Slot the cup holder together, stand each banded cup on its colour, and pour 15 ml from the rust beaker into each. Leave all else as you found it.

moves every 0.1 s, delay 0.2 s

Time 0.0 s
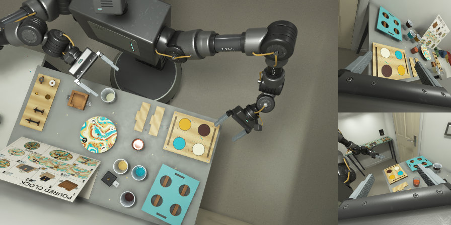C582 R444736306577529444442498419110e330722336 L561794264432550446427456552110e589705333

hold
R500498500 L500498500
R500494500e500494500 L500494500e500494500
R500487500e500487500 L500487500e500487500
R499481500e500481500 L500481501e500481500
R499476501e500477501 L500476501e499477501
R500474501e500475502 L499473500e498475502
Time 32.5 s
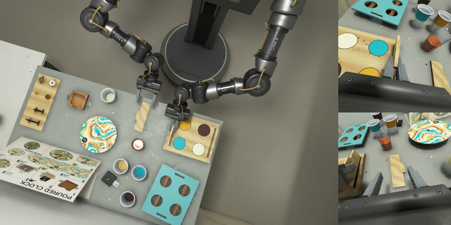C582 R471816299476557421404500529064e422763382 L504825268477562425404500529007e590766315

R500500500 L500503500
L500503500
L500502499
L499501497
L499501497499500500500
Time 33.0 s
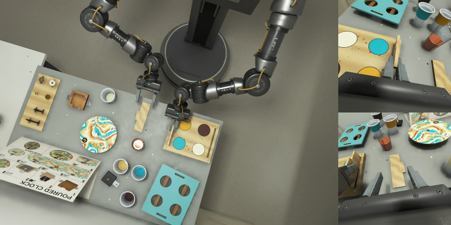C582 R470816299476557421404500529064e422763382 L504826268477562425404500529007e590766315

L500501498498500501500
L500503499497500501500
L500504500497500501500
L500505500
L500506501499500500500
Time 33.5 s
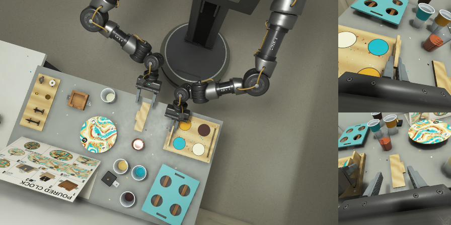C582 R471816299476557421404500529064e422763382 L504827267476559423404500529007e589766314

L500506501
L500505501
hold
hold
hold
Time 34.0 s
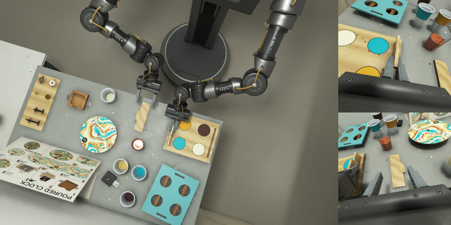C582 R471816299476557421404500529064e422763382 L504829267476557421404500529007e588765315

R499514496
R498528493
R499535493
R499532493
R500524496
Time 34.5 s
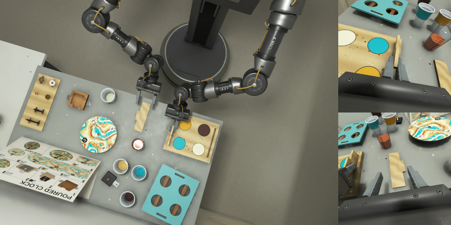C582 R470822298476557421404500529064e424765382 L504829267476557422404500529007e588765315

R499515498
R500510499
R500509499
hold
hold
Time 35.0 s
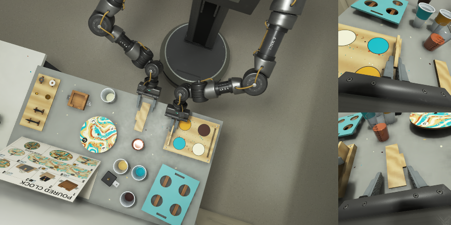C582 R470834296476557421404500529064e428769381 L504829267476557422404500529007e588765315

hold
R499500500500500500460
R499500500500500500460
R500500500500500500460
R500500499501500500460
R500501499501500500460
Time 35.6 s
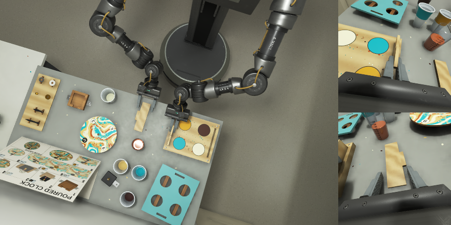C582 R470835296476557421404500529055e429769381 L504829267476557422404500529007e588765315

R500501500500500500490
R500500500500500500490
R500501500500500500490
hold
hold
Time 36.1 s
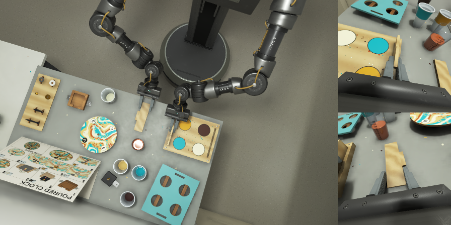C582 R470835295476557422404500529043e429770381 L504829267476557422404500529007e588765315

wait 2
R500485500 L500502500500500500518
R501470500 L501497501
R504463498498496502500 L502479505
R508465498495491504500 L505458509501502501511
R512468497493487505500 L514454507502507503500
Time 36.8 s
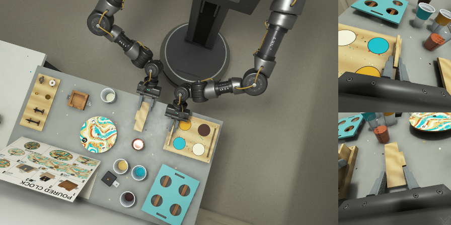C582 R470829296476557422404500529043e427767381 L504829268476557422404500529017e588765315

R515471496493484506500 L524460502504513505500
R516474495492483506500 L530463499505516506500
R516474494492483506500 L531460499506517506504
R515475495492483506500 L529456500507518506500
R515475495492484506500 L527454501507517506500
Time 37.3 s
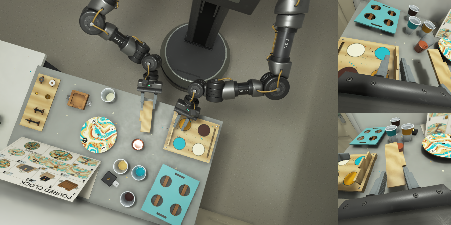C582 R476813294491547412400493506043e422755376 L513808270461559429410493543028e610761309

R515476494491483506500 L527451501508517506500
R516476493491483506500 L526451501509516505503
R516477493492483507500 L525451500509516505500
R516477493492484507500 L523450500509516504500
R516477493492484506500 L522448499510516504500
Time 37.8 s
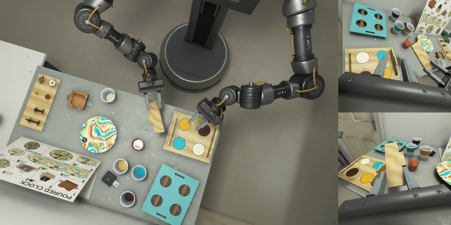C582 R484800291515533407404480478043e419747375 L527784271437561453428477566035e634749307

R516477493492483506500e496486498 L521447499510515505500
R516478492492483506500e495489501 L520447498511516505500
R516478492492483506500 L519447497511516504500
R516478492492484506500 L518448496511516504500
R516478491492484507500 L516452496511515504500
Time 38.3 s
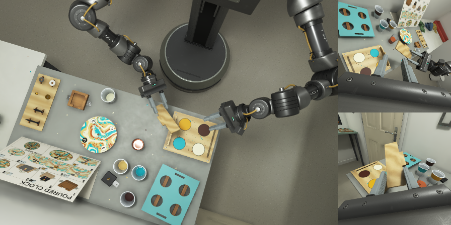C582 R494787287542522412420463453043e416739373 L540755270422561487454458578035e646728305

R516478491492483506500 L509469497507509503500
R516479491492483506500 L503488499
R516479491492484506500
R517478491491484507500
R516478490491484507500
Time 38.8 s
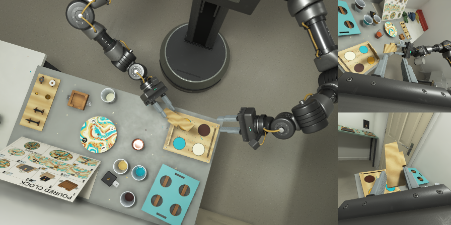C582 R501777282562516423439448440043e418731369 L545739268418557507469446579035e644719304

R517479490492483507500
R516479490492483506500
R516479489492484506500
R516480489492484506500
R516478489492484506500
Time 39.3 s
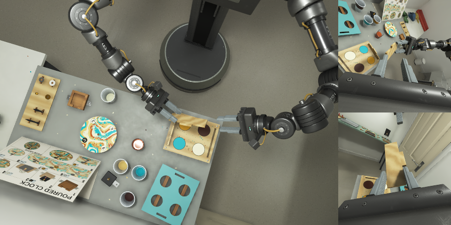C582 R510765277581514443466433434043e424722362 L545739268418557507469446579035e644719304

R516478489491484507500
R516478489491484507500
R517479489492484506500
R515479489492485506500
R509487493495491504500
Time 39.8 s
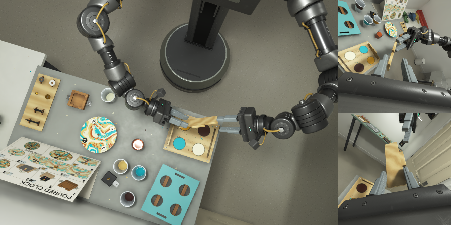C582 R519755271593518467494420440043e435716353 L545739268418557507469446579035e644719304

R504495498498497501500
hold
hold
hold
R500500500
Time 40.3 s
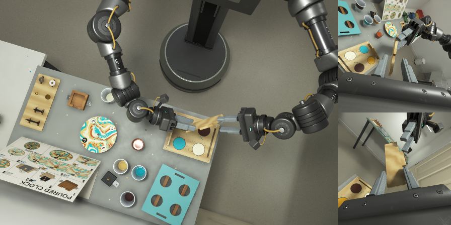C582 R523749268595521479507416446043e443715348 L545739268418557507469446579035e644719304

hold
L501500499
hold
hold
hold
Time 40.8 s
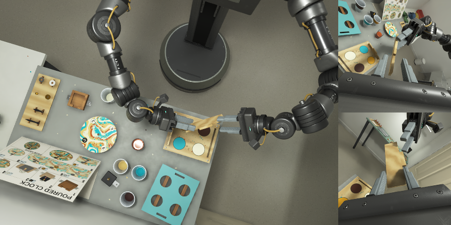C582 R523749268595521479506416446043e443715348 L545739268418557507469446579035e644719304

hold
L488509502500501500500
L475518504
L471520504
R498500500500499500500 L476515502
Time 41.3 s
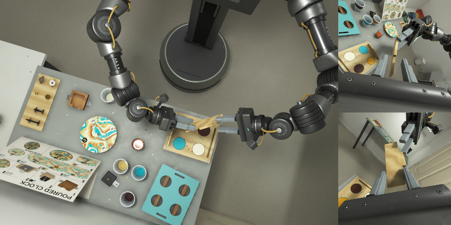C582 R523749268595521478507416446043e443715348 L540742269418557508470446579035e641721303

L484511502
L490507502
L496503501
hold
R500500500
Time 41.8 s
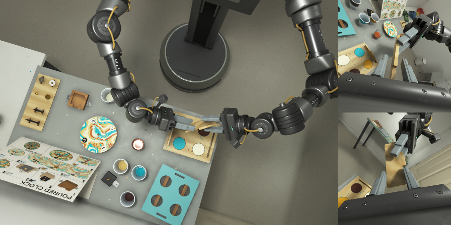C582 R523749268595521479507416446043e444715348 L532748270418557508470446579035e636724301

L499500500500500500465
hold
hold
hold
hold
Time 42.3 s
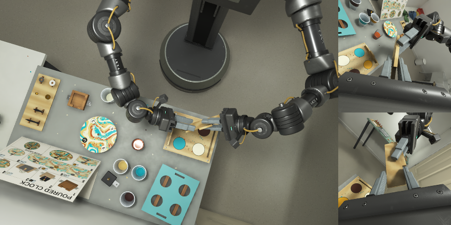C582 R523749268595521479507416446043e444715348 L532748269418557507470446579008e636724301

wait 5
L500499502
hold
hold
hold
R500500500500501500521
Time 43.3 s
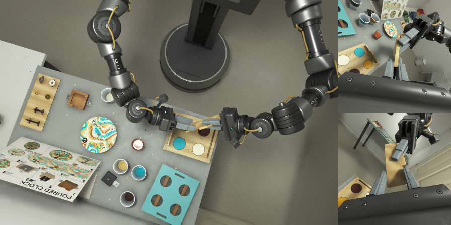C582 R523749268596521480507416446043e444715348 L532748270418557507469447579007e636724301

hold
hold
hold
hold
hold
R492499499
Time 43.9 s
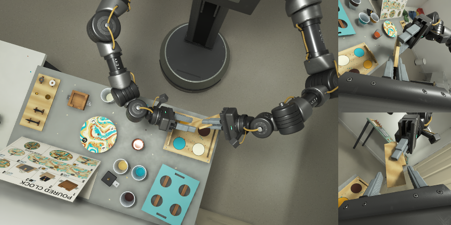C582 R523749268595521479507416446064e443715348 L532748270418557507470446579007e636724301

R478498499
R467498499 L502509498498496498500
R463498499 L506526493495490496500
R471499500 L509539490493486494500
R486499500 L512543489493485494500
L513542489492485494500
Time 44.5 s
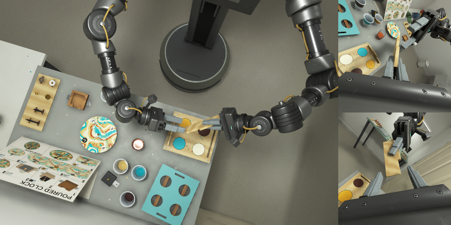C582 R511748268595521479507416446064e439716351 L533753269420560500463450578007e638727302

L514543489492484494500
R501500500 L513542490492484494500
L512542490492484493500
L512541490492485493500
L512542490492485494500
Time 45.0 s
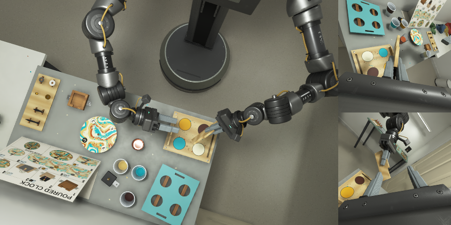C582 R508748268595521479507416446064e438717351 L540776263431566470437466570007e643738306

L513542490492485494500
L514541490492484494500
L514541490492484494500
L513542490492484494500
L513541491492485493500e491522508
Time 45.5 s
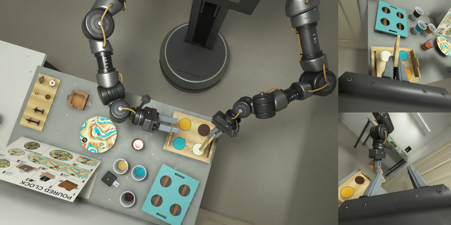C582 R508748268595521479507416446064e438717351 L547800257454567442415485551007e642754312

L513541492492485494500e488519506
L511537494493489495500
L506530497496494497500
L502519499
L500509500
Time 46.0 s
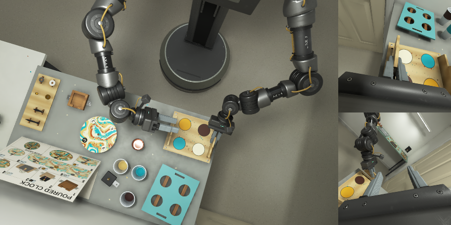C582 R508748268595521479507416446064e438717351 L553819253475563426405499531007e638762315

hold
hold
hold
L500501500
L500503501
L500504501
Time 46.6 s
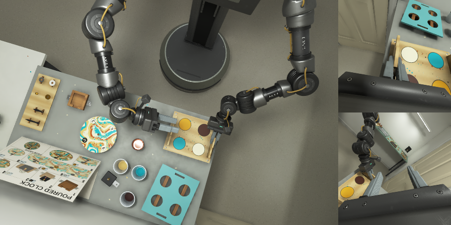C582 R508748268595521479507416446064e438717351 L554824253477562425404500529007e636764315

L500503501
L500503500
L500503500
L500503498
L499502497
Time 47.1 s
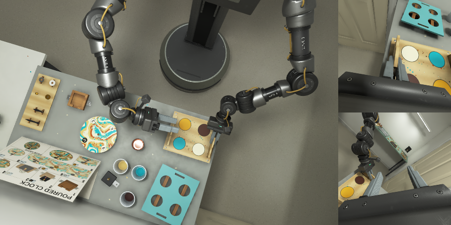C582 R508748268595521479507416446064e438717351 L554826253477562425404500530007e636764315

L499501497499500501500
L499501498498500501500
L500503498497500501500
L500504499497500501500
L500505500
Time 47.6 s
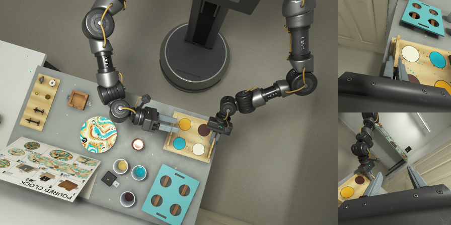C582 R508748268595521479507416446064e438717351 L554827252476561424404500529007e635764315

L500506501499500500500
L501506501499500500500
L501506501
hold
hold
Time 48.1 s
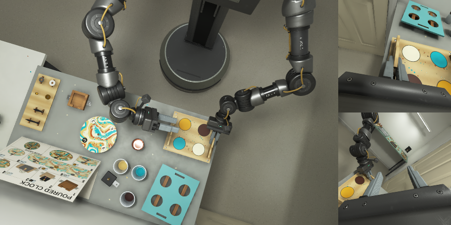C582 R508748268595521479507416446064e438717351 L554828253476557422404500529007e635765315

L500503500
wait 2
L500502500501500500518
L500498501
L501481504
L503462507
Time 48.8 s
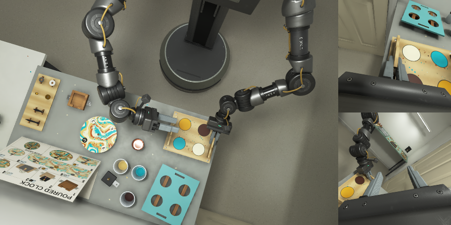C582 R508748268595521479507416446064e438717351 L554829253476558422404500529011e635765316

L503452507
L502455505
L500471502
L500490499
hold
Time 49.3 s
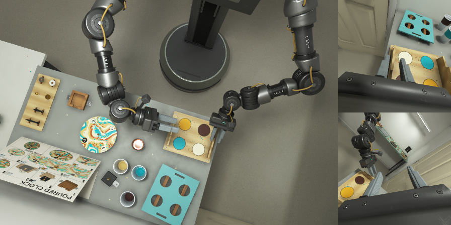C582 R508748268595521479507416446064e438717351 L555812255476558422404500530025e641760315

hold
hold
L500499501 B503500499
B512500495
B524500490
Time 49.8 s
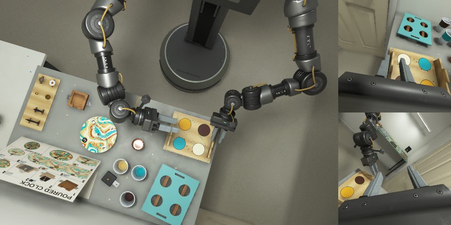C582 R508748268595521479507416446064e438717351 L555809255476558422404500529025e641760315

B535499484
B545499479
L497503497 B553499478
L498501499 B557499477
B559499474
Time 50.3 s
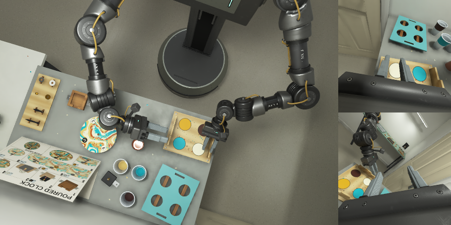C582 R493748254594521473504416446064e426717339 L539809239472558424406500535025e627760290

B557499474
B553499476
B547499479
R500499502 L500499502499500500500 B537499484
R502498503 L502498502 B526499489
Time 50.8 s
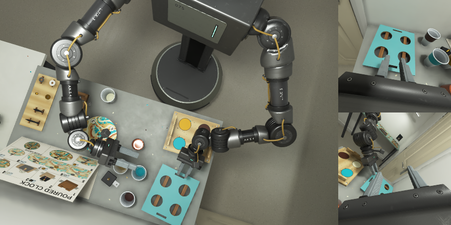C582 R468748232591521466499416445064e411717325 L512809214465558427410500543025e607760261

B514500494
hold
hold
hold
hold
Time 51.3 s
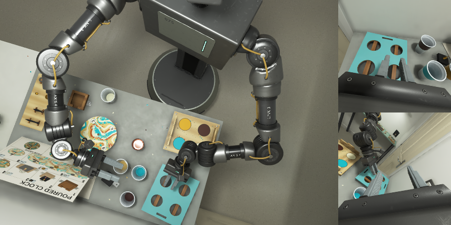C582 R456749224590521462497416445064e403717319 L500809204462558428411500546025e596760247

hold
hold
hold
hold
hold
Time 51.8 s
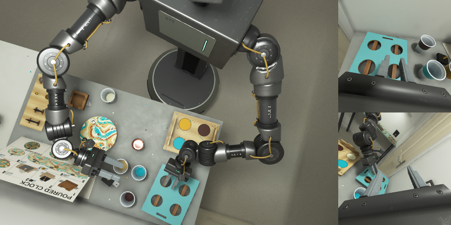C582 R456748225590521462497416446064e403717320 L500809204462558427411500546025e596760247

hold
R511514509508501501500 L497504482501499500517
R523526519516501502500 L496507465502499499534
R528532525519501503500 L495507458502498499500
R528532525520502503500 L495508458502498499500
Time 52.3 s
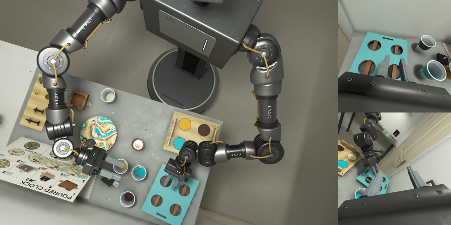C582 R458750226590523463497418442064e402716320 L500810202463558427411500546025e595760247

R528532525520502503500 L495508459502499499500
R527532525520501503500 L495507461502499499500
R527532525519501503500 L498505475
R528531525519502503500
R529530525520502503500e507506494 L500499500
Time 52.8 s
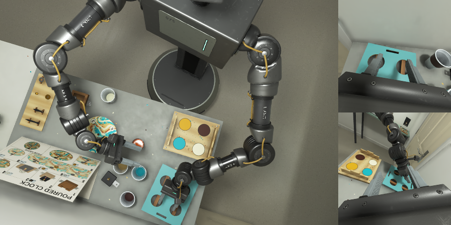C582 R473767239587539471498444417064e402710320 L497814180466561429410500543059e585758245

R529530526520501503500
R528531526519501503500
R527531525519501503500
R528531525520501503500
R526528524518501503500
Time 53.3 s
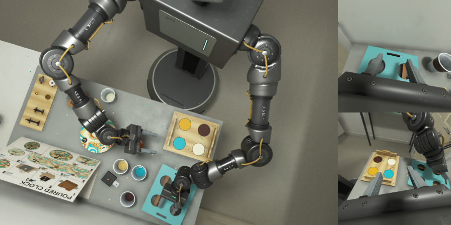C582 R489785254584553487498479402064e408714315 L497814177466562429410500543059e584758245

R517517516511501502500
R506506506504501501500
hold
hold
hold
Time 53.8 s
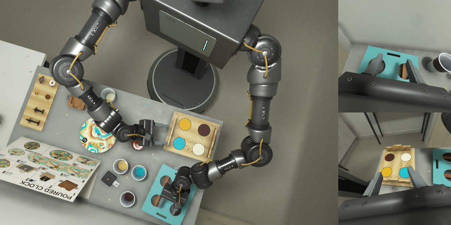C582 R498795262582557497496500400064e413718312 L497814177466562429410500543059e584758245

hold
L500519498
L499536497
L498537498
L499527499
